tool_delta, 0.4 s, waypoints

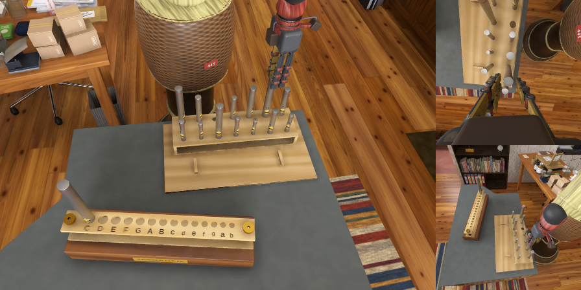R 186 633 713, 0 100 0, -27 0 96, 36. Camera 860, 2 81 59, 100 -2 0

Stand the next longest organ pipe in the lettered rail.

R500501505501500501464
